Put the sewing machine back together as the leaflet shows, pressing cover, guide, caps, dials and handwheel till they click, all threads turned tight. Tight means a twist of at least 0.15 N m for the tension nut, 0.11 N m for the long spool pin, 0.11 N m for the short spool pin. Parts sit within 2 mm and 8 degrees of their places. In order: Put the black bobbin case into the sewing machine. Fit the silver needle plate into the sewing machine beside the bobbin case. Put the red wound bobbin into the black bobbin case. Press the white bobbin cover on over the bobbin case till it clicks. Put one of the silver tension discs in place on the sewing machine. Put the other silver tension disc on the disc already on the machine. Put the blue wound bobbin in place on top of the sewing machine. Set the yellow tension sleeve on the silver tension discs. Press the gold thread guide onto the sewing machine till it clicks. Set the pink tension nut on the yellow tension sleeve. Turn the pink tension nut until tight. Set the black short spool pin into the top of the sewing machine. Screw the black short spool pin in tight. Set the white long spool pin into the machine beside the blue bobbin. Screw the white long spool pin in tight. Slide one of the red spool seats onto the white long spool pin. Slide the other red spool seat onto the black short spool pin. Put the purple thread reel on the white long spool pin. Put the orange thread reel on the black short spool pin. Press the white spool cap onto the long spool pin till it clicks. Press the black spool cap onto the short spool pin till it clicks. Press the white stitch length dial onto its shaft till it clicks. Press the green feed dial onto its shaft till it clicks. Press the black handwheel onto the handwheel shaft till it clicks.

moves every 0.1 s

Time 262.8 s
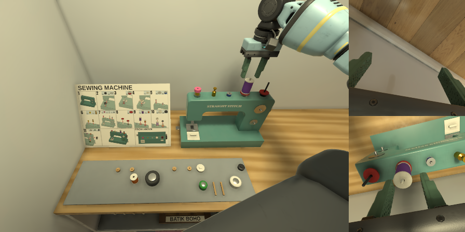C543 R570573381500600499400500498043e606538315 L423759188489599498539503408110e442629179 E478543

R464507477
R455518471
R452524470
R451527470e493507505
R450529471e489506507
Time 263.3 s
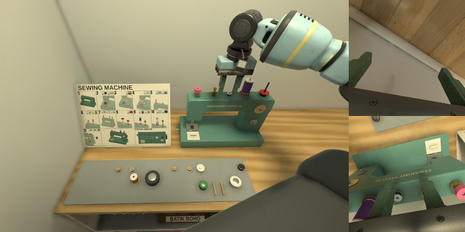C543 R546584365501600500400501497040e605541317 L423759188489599498539503408110e442629179 E478543

R451531472
R451532473
R452532474
R452532473
R452532473e470511512
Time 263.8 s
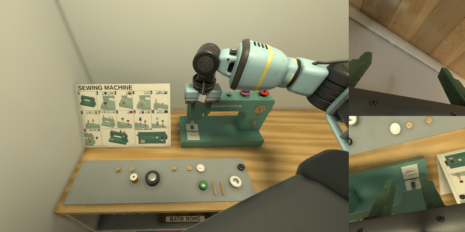C543 R520601350500600499400500497040e593548322 L423759188489599498539502408110e442629179 E478543

R452532473e468511511
R452532473e463513511
R452532473
R452531474
R451531474
